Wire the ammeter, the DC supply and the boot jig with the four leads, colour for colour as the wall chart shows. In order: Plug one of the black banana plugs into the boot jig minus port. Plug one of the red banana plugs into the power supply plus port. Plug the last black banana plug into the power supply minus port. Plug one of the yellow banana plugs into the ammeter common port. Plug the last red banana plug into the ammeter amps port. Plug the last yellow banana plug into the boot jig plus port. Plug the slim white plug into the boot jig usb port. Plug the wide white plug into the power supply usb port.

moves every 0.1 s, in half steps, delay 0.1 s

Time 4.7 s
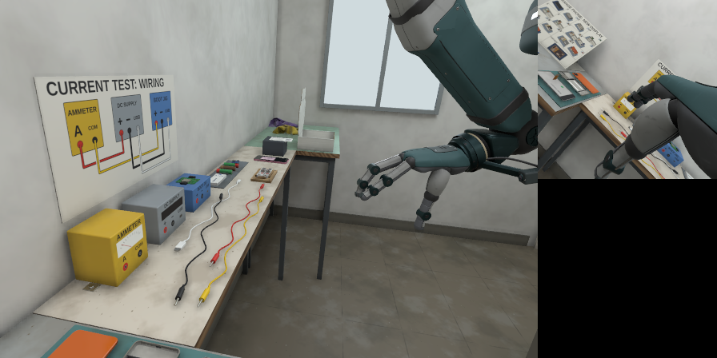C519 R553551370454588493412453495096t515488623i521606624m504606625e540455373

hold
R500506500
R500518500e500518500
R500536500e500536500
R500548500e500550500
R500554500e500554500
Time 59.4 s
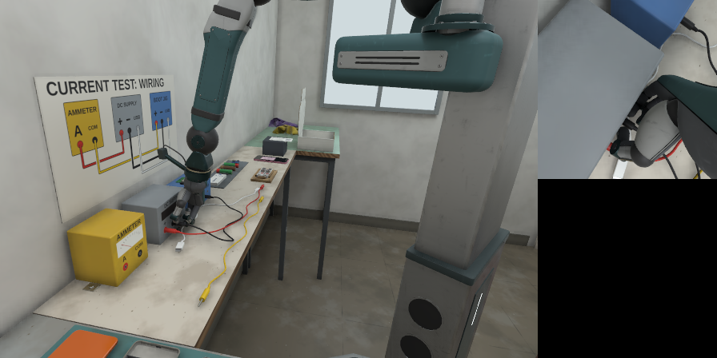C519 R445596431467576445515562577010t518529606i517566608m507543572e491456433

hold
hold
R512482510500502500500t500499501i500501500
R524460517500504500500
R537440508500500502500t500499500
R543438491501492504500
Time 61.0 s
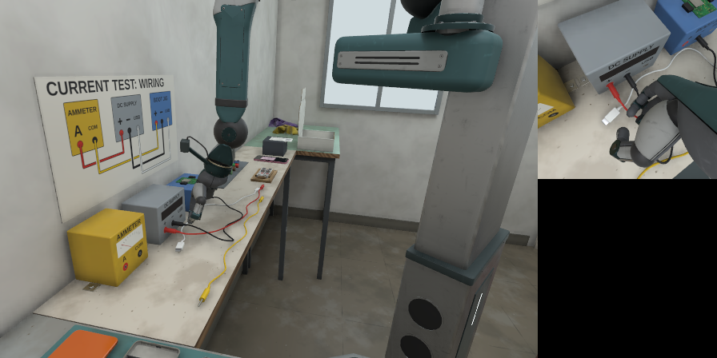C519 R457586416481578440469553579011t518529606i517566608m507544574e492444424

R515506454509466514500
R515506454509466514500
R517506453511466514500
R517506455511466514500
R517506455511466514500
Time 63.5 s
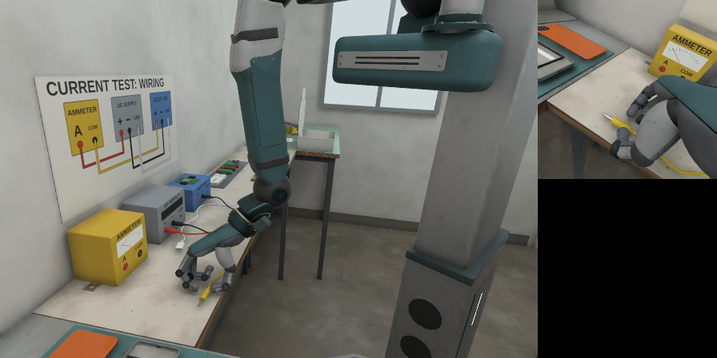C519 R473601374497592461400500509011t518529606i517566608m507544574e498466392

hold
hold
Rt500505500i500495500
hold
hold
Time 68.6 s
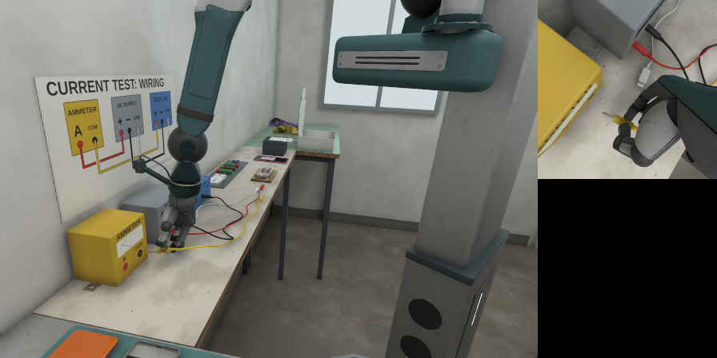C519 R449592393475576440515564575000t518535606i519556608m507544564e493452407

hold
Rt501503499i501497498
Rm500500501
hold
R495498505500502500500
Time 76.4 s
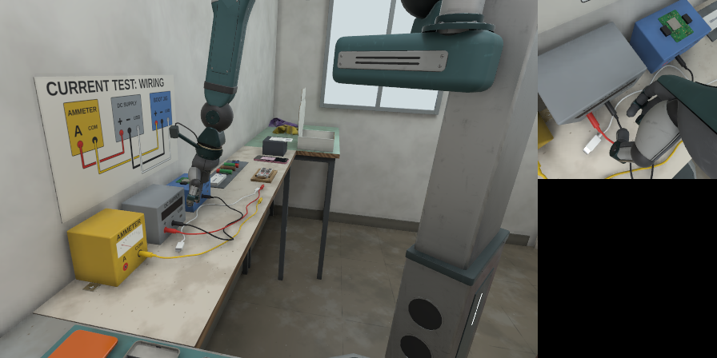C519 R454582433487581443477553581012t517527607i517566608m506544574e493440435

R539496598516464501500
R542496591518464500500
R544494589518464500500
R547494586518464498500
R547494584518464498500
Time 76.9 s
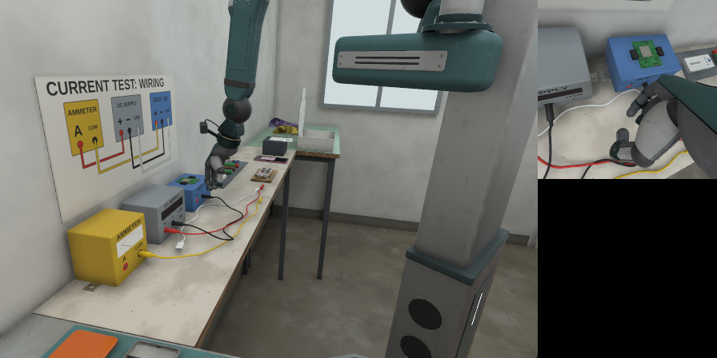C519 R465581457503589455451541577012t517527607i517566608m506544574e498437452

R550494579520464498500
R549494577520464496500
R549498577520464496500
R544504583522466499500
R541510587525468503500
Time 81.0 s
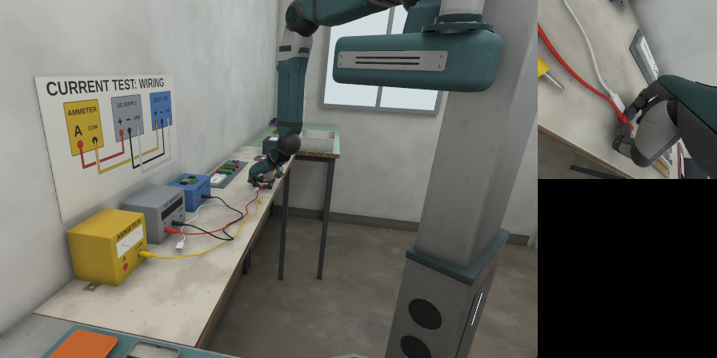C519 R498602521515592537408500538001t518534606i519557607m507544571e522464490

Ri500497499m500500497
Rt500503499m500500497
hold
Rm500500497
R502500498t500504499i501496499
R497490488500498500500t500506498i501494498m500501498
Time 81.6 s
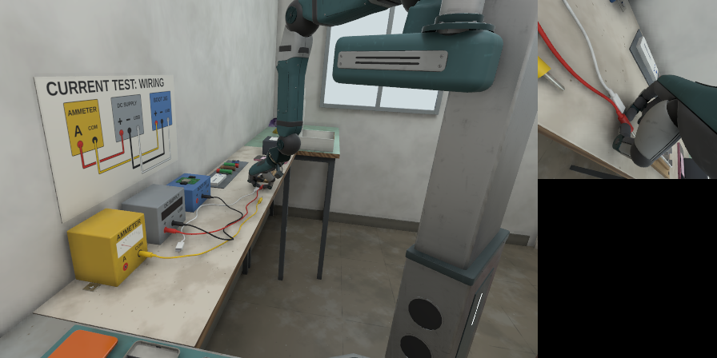C519 R498602521515592537408500538001t518535606i519557607m507544566e522464490

R493474479500494500500t500506497i501493497m500501498
R491446475500494500500t500506498
R488422474500492498500t500503499i501495498
R484404473501488496500i501496498
R479398468501484494500t500504498i501495497
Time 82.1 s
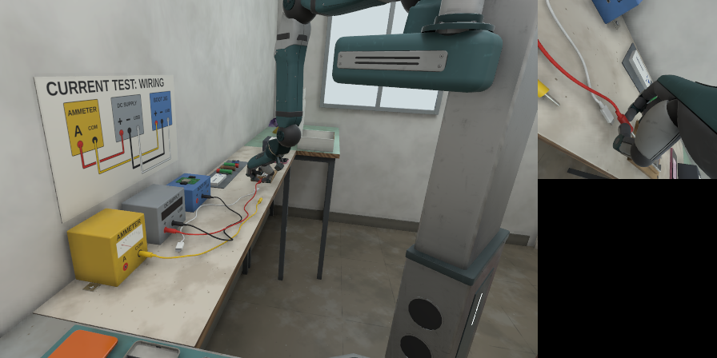C519 R496593517514592537406500534001t518535606i519556608m507545564e519454488

R475398458502480491500t500505498
R472404447502476489500t500506497i501494496
R472418428502472489500i501493496m500500499
R473434414502470491500t501507497
R475446403502468491500
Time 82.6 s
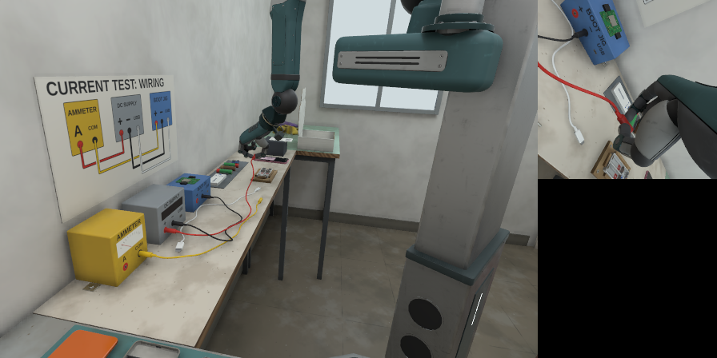C519 R489568505513590542402506516001t518535606i519556608m507545563e516429478

R474452397502466491500
R473454393504464491500
R475456393504462491500
R475460393505462493500
R475466393505462493500
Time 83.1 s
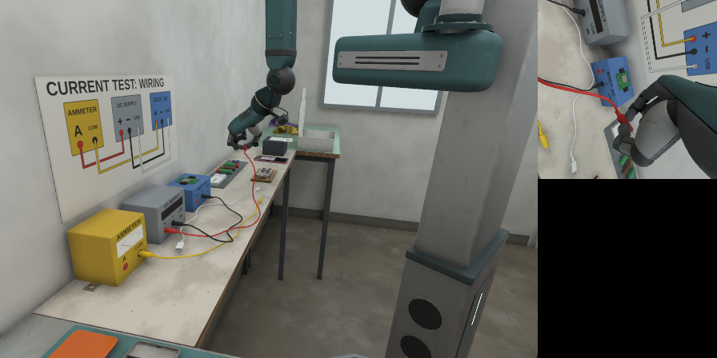C519 R483555480506588548402514486001t518535606i519556608m507545563e511415460

R477476392505462493500
R479486392505462493500
R478498390505460493500
R479504392505462493500
R481506392505462495500
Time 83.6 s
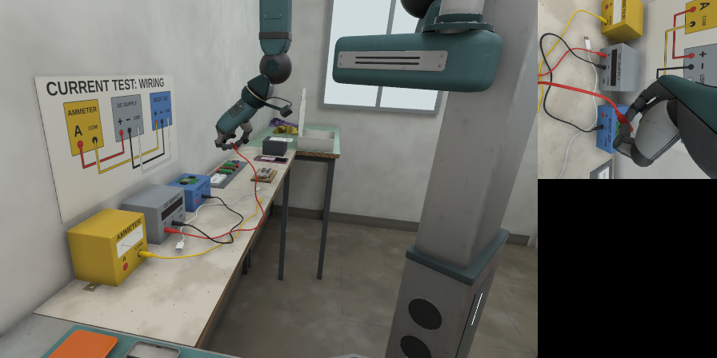C519 R477550454494585552413521455001t518535606i519556608m507545563e508409441

R481506392505462495500
R480510390505460495500
R478516390505462495500
R476528391505462497500t500507497i502492495
R474538391505462497500
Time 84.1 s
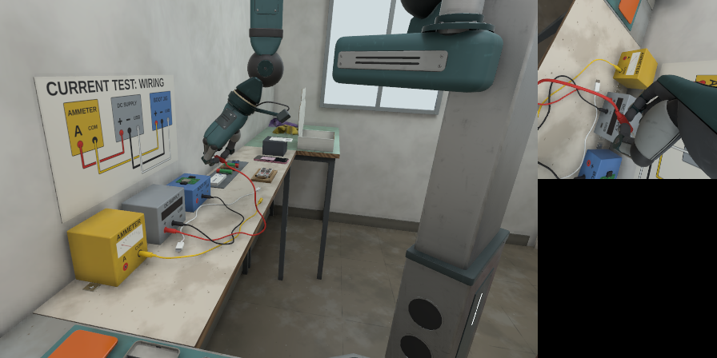C519 R471552428480583551435528430001t518535606i519556608m507545563e505410423

R473546393505464497500
R471552396505466497500
R470556400505468497500
R469558402505468497500
R462566410506472499500
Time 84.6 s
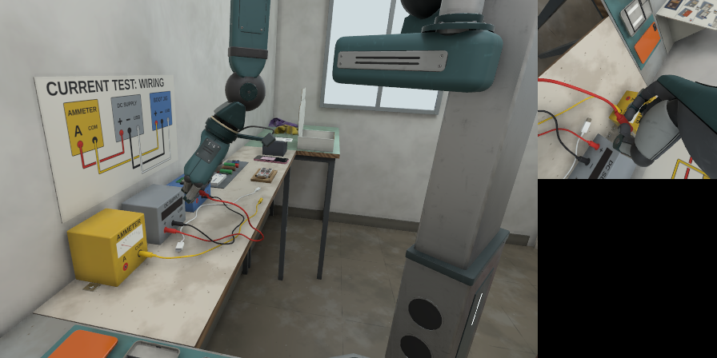C519 R462564402467581548460534415001t518535606i520556608m507545563e501422406

R456572421506476499500
R450580437506480499500
R445584453506484499500
R448580468506490499500
R455572481504494499500
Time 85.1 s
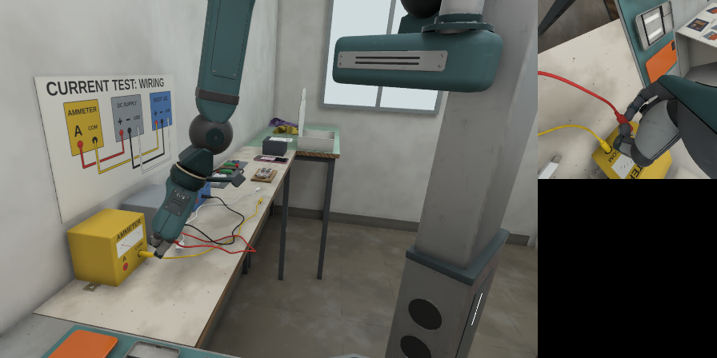C519 R450583385459579546479541411001t518535606i520556608m507545563e497443395

R464560493502496500500
R471548500502498500500
R484528501
hold
Rt500504498i500494496
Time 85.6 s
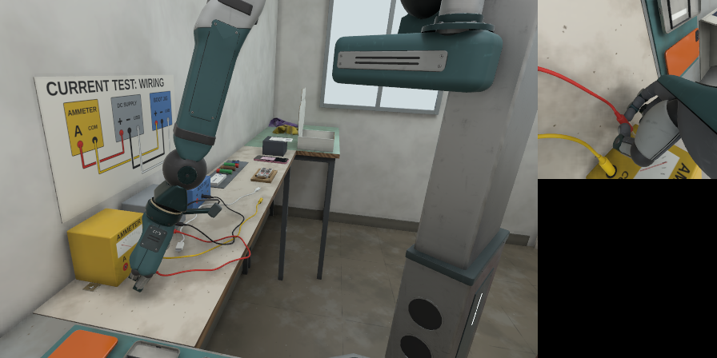C519 R441597383459578547482543412001t518535606i520556608m507545563e496460396

R502500500t500502499i500496497
Rm500500501
Rm500500502
R498500500
R493502504500502500500
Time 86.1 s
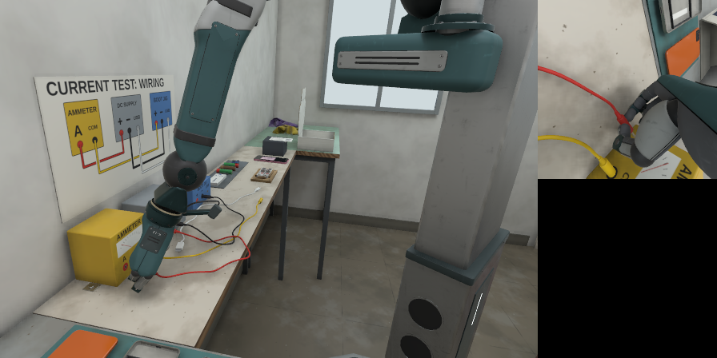C519 R441597383459578547482543412001t518534607i519556608m507545563e496460396

R485506507
R485506507500502500500
R486502503
R490498502
R490498502
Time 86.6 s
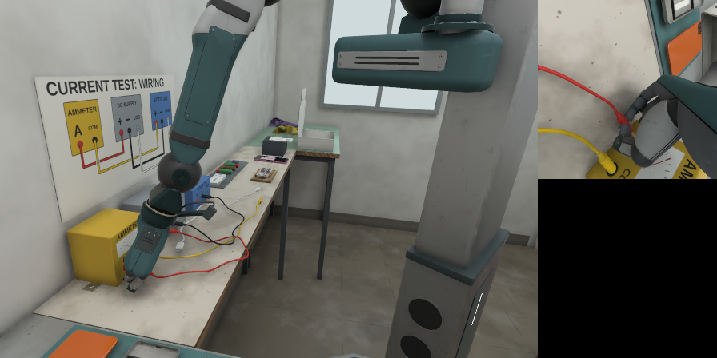C519 R438598384459578547481543412001t518534606i519556608m507545564e496462397

R494500501500502500500
hold
hold
hold
R498496500499496506500t500504499i501496498m500499501
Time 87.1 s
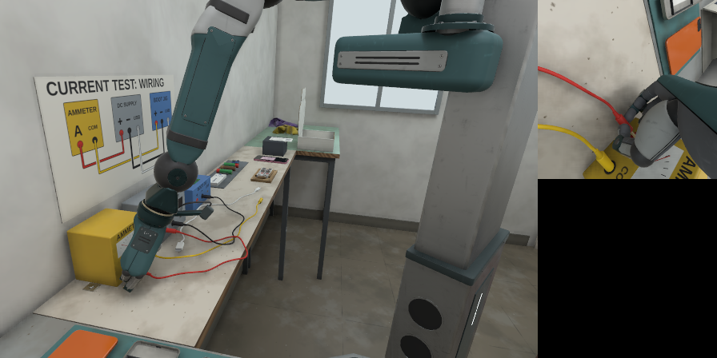C519 R437598385460578547480543412001t518534607i519556607m507545564e495463397

R498492498501492514500t500507497i501493496
R495490497500488518500t501509496i502492495m500500499
R493490497499490516500
R494492499500494510500t501511494i502490494
R496496499t500513493i501489493
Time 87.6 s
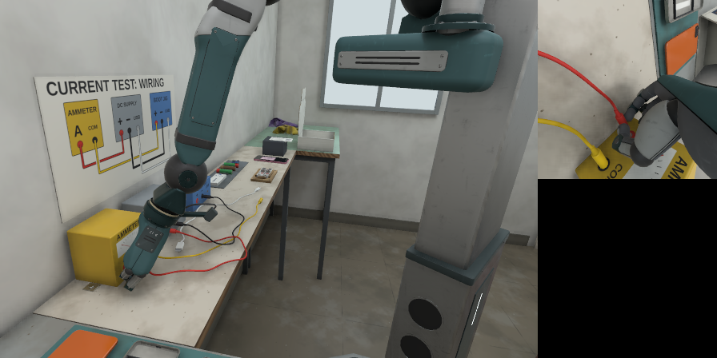C519 R436596384449573545481541411001t519534607i520555607m507545564e496462397

Rt501515492i501487492m500500499
Rt501517491i501486491
Rt502519489i503485490
Rt502520488i504484489
hold
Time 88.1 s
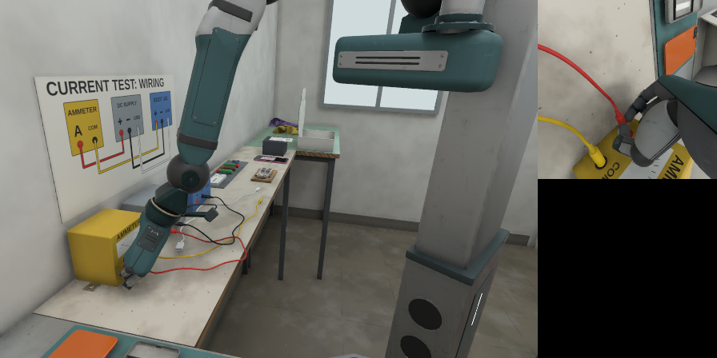C519 R436596384447573544482541411001t518534607i519555607m507545563e496461397

R494500499
R492500500
R488500501
R486500501
R484500501i503485490
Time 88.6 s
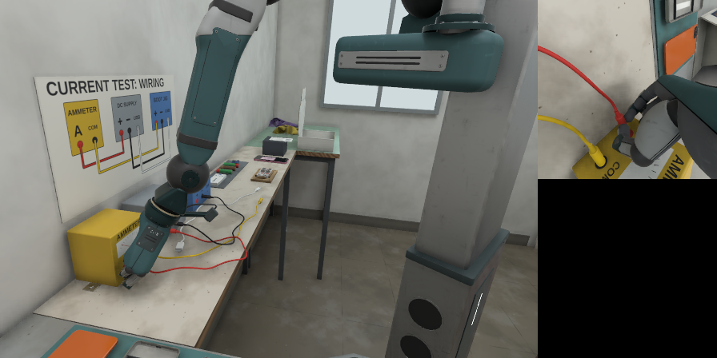C519 R435596384447573544482541411001t518534607i519554606m507545563e496462397

R484500501
Rt501520487i503486493
R485500499
hold
R487500499500498502500
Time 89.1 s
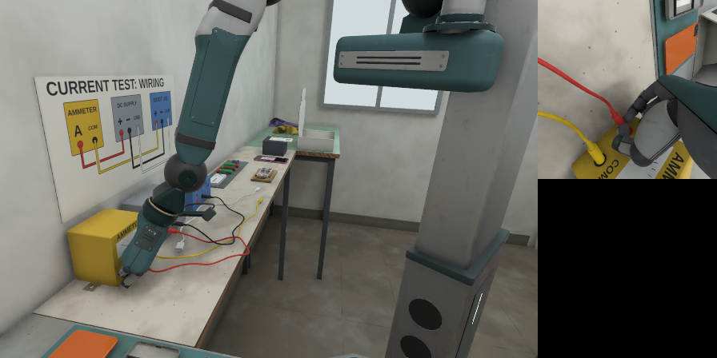C519 R434596384448572545481542411000t519534608i519553605m507545563e495462397

hold
R487500499500500500500t501521486i503488494
R490502500
hold
hold
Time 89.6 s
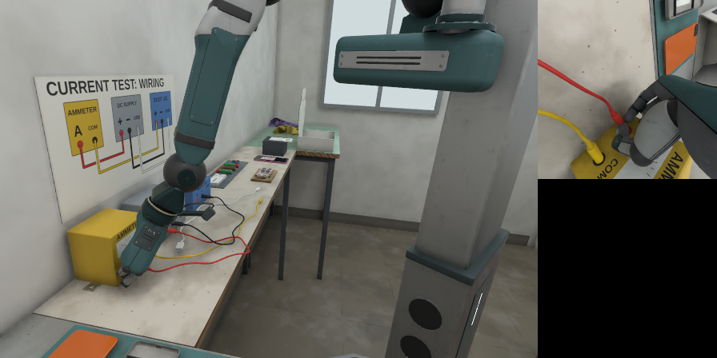C519 R434596384447572545482542411000t519534608i519553604m507545563e495462397

Ri502488495
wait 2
R496502499500496508500
R502502498499494515500t501521485i502488496
R502502498499492516500
R500502500499492516500
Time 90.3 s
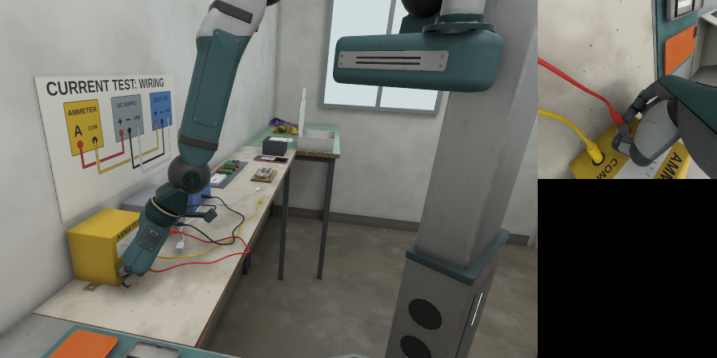C519 R434595384444570544482541411000t519534608i520553605m507545563e495462397

R496502501
R492502502
R488502501
R482502502500500502500
R478502503
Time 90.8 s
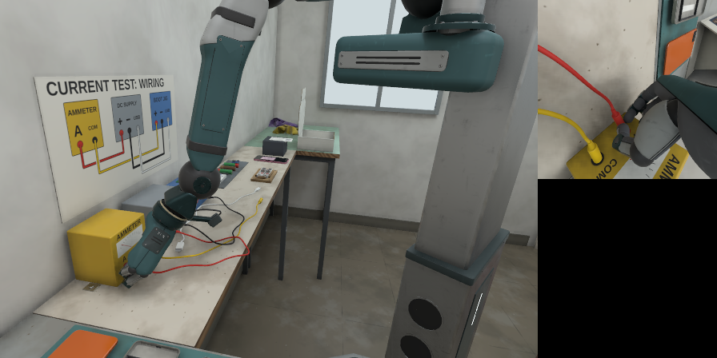C519 R434595384437565541482539410000t519534608i519553606m507545563e496463397

R472502504502500500500
R470502504502500500500t501519487i503486491
R470502504
R472504504
hold
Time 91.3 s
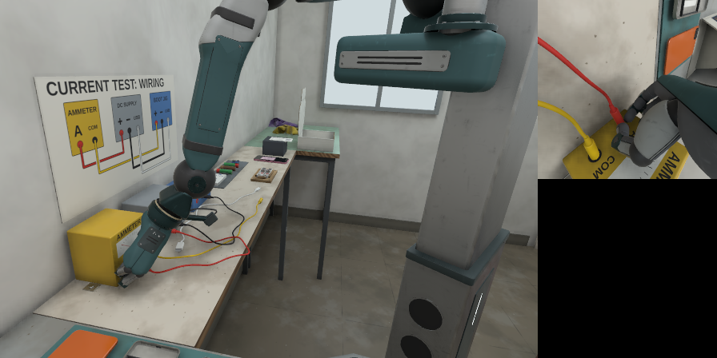C519 R432595384437565542482540410000t520534607i520553604m507545563e495464398

Rt500514492i502488494
R492500502
hold
Rt500515492i502488493
R492500502
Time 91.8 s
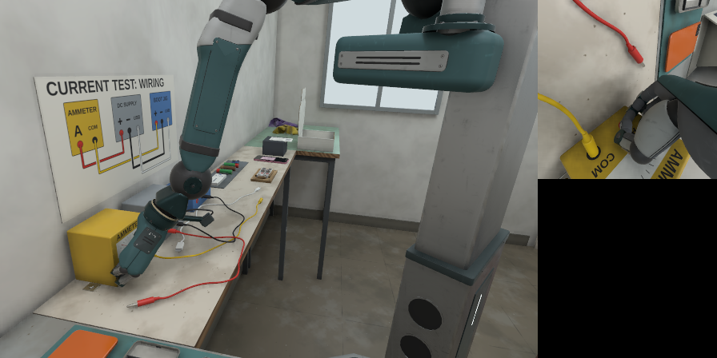C519 R430596385436565542482540410000t520541604i520549605m507545563e495465398

R496500501t501515491
R502500500500500500500i503487492
Rt501515491
hold
Rt501516490i503486491
Rt501514491i503487492
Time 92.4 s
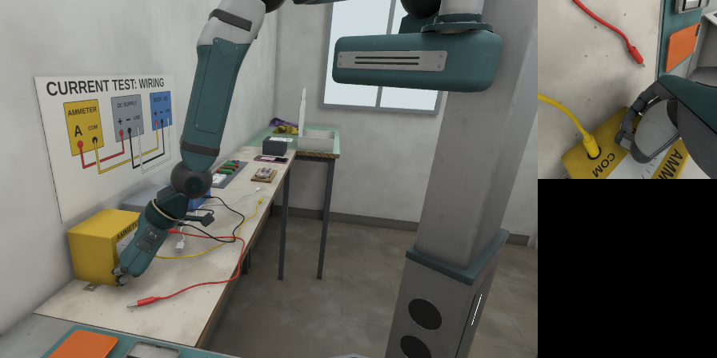C519 R431596385436565542482540410000t519541605i520550605m507545563e495464398

R500500498i503488492
Rt500508495i501494496m500500502
Rt499497499i499506500m500500505
R500500502t499490502i498514502m500497509
Rt498490501i497514502m500498508
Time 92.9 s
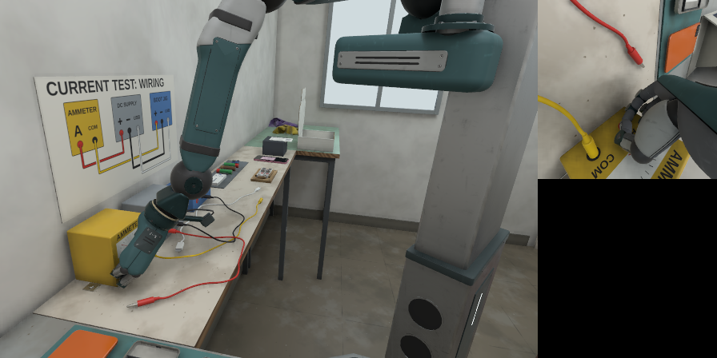C519 R431596385436565542482540410000t519540605i520552605m507545566e495465398

Rt499491501m500500507
Rt499493501i499506501
Rt499494501
Ri499503501
Rt499497501
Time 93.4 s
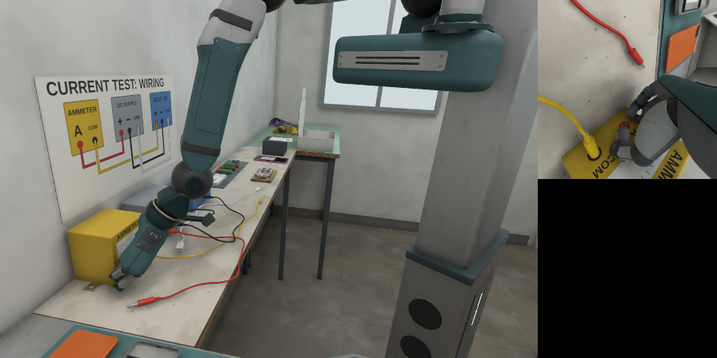C519 R431596385436565542482540410011t518528606i518565607m507544574e495464398

Rt499501500i500499500
Rt500506498i501495498m500500497
Rt500510496i501491496
R500498498t500511496i501491496
R516486490500498500500t499503499i500499499
R533468483500494500500t499490503i498511503m499500502
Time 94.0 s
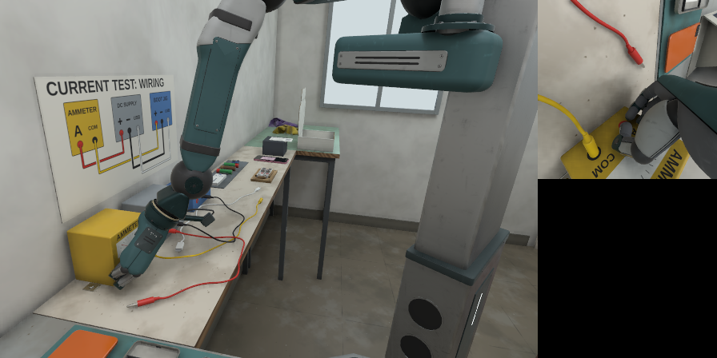C519 R431595385436565542482540410000t518537603i519557604m507544571e495464398

R545448482500494500500t498482504i497518504
R553438480500492500500i498515503
R564448464500488500500t499490501m500500502
R574466445500482500500
R579482432500480500500
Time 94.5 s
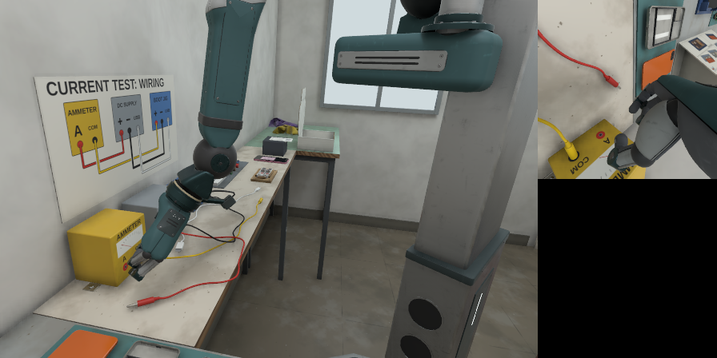C519 R444583377433565536489540409024t516520607i517574608m506544574e497450392

R582486427500478500500
R585488429500478500500
R585488430498476502500
R588488432498476502500
R590488436498476500500
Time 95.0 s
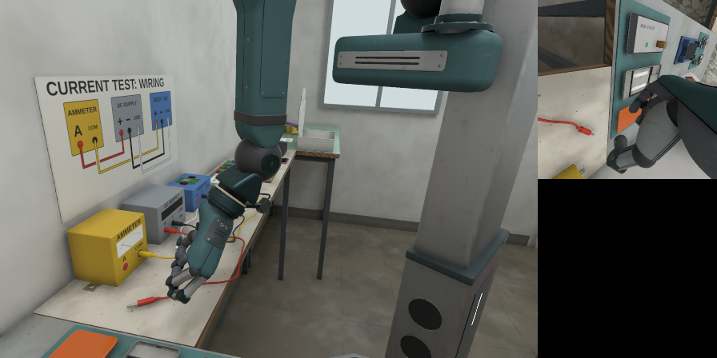C519 R465579358426564522507540409026t516518607i517575608m506544575e506444379

R593486439498476500500
R590486444498476500500
R560492465500484500500
R523498485
R503500497
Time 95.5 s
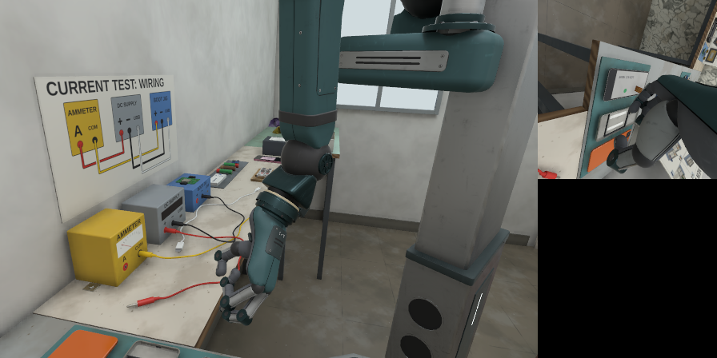C519 R484576346423563509522540411026t516518607i517575608m506544575e516441366

hold
B501500500
B508500499
B521500497
B536500494
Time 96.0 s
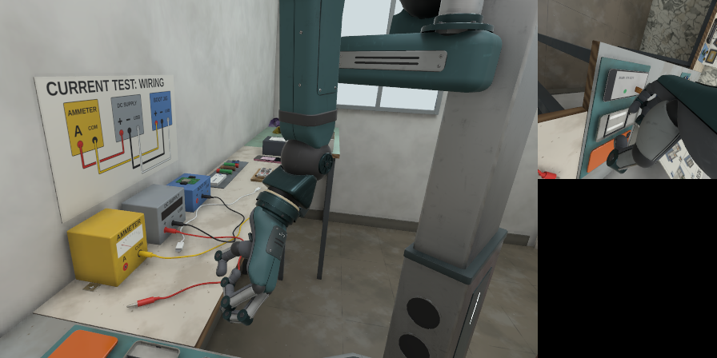C519 R483576346423563509523540411026t516518607i517575608m506544575e516441367

B549499490
B558499489
B563499490
B562499491
B558499491
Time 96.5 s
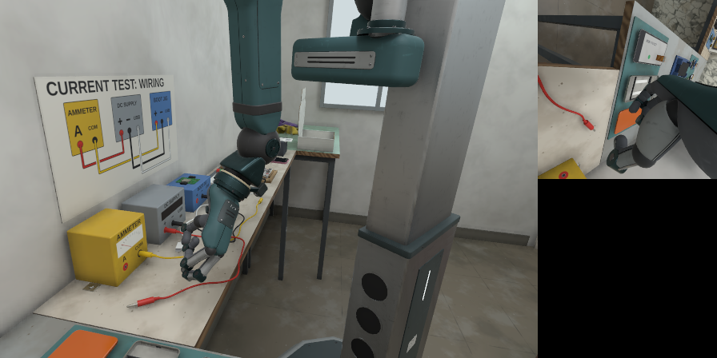C519 R462576370424564511520539410026t516518607i517575608m506544575e498441387

B549499493
B537500496
B522500498
hold
hold
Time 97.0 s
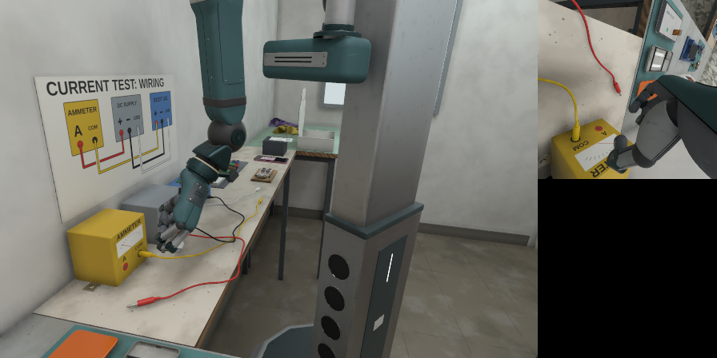C519 R448576387424564512518539410026t516518607i517575608m506544575e482441405

hold
hold
hold
R498510490492510493500
R497520476484522485500
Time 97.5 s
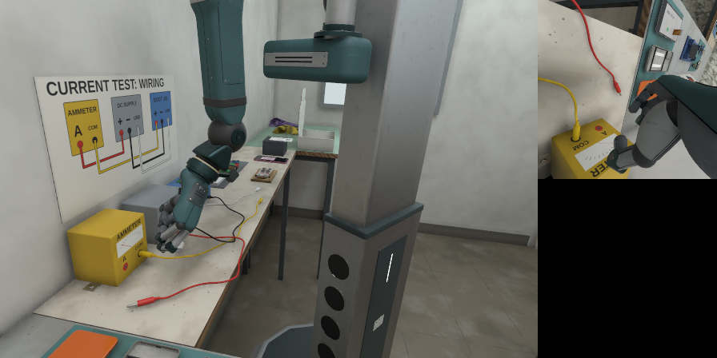C519 R448577387424564513518539410026t516518607i517575608m506544575e482441406

R496526472482528481500
R496526472482528481500
R496526472480528482500
R496526472480528482500
R496524472480528482500
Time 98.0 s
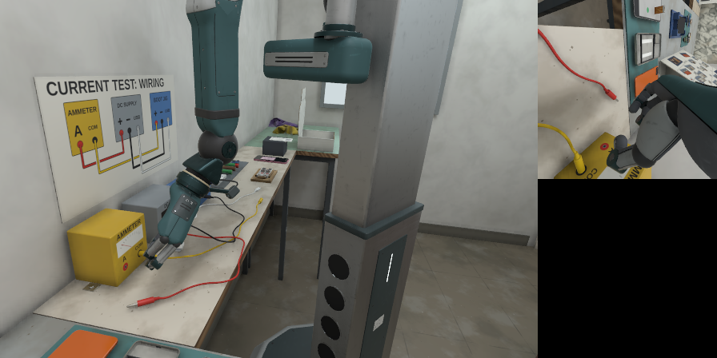C519 R448584380439577517500522402026t516518607i517575608m506544575e482446404

R496526472482528481500
R496526472482528481500
R496526474482528481500
R496524474482528481500
R497526476482528481500
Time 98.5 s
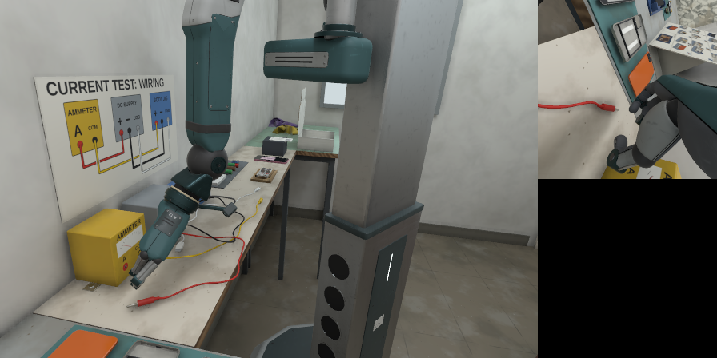C519 R447591373457589517477507403026t516518607i517575608m506544575e483452403

R497530476482526483500
R498534480487522486500
R499532488492512493500
R500530498
R496524511498502500500
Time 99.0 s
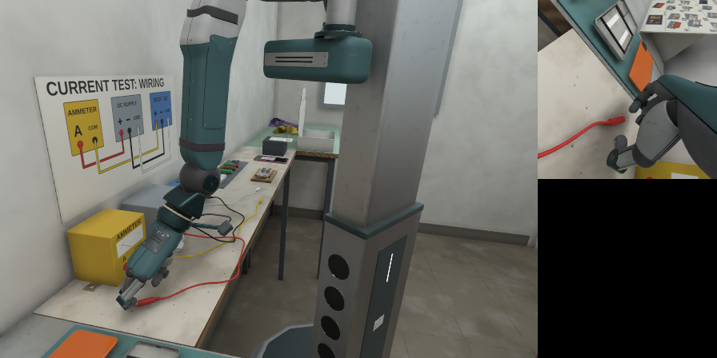C519 R446599369470595513461500408026t516518607i517575608m506544575e483461402

R490516519500504500500
R487508527500506500500
R486502532500508500500
R487500535500508500500
R490500537500508500500
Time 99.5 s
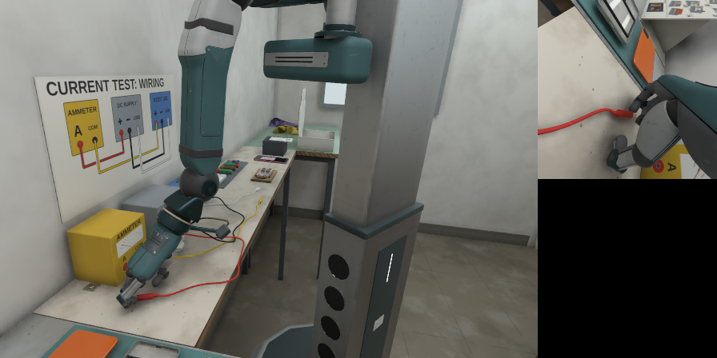C519 R444602374471595514457500410026t516518607i517575608m506544575e481464405

R492500539500506500500
R495500534500506500500
R497500523
hold
hold
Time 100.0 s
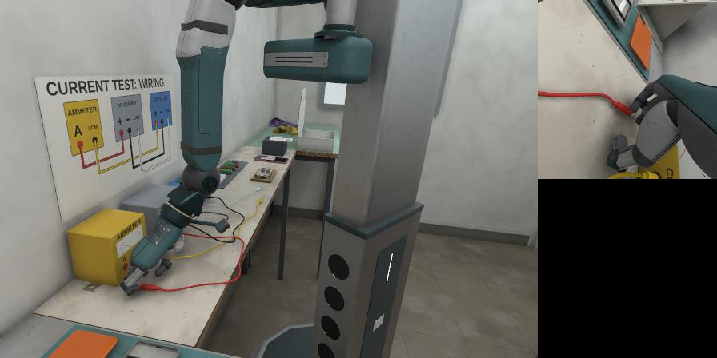C519 R442602382472595515452500412026t516518607i517575608m506544575e478464408

hold
hold
hold
R500498502
hold
hold
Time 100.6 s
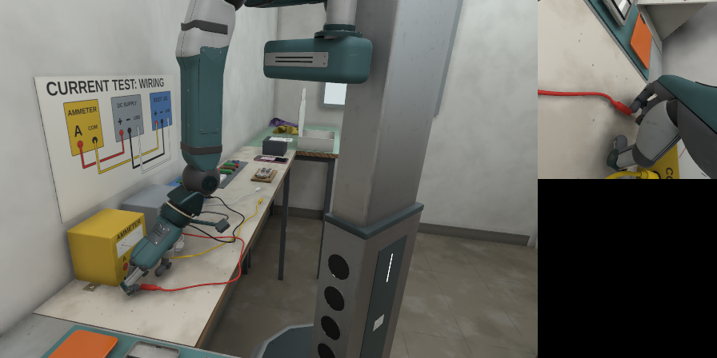C519 R442602382472595516452500412026t516518607i517575608m506544575e478464409

hold
R507500492500496502500t501505500i501495500
R513498483500494502500
R515498476500492502500
R513496477500494502500i500496500
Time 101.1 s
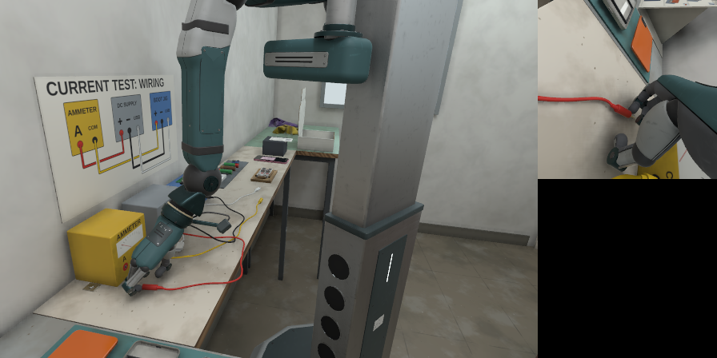C519 R443602381470594515454500411021t517521607i517571608m506544575e478464407

R509498486500496500500
R505498495500498500500t499496500i499500500
R502500500t500502499i501495498m500500498
Rt500503500i500499500m500500499
Rt500504499i500497499m500500499
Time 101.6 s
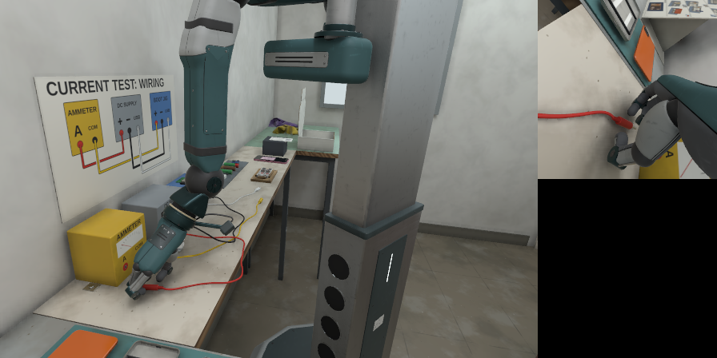C519 R445602377469594514457500410019t517522607i517568608m506544575e480463406

R505504503t500501500i499503501m500500501
R510508506
R507508505
hold
hold
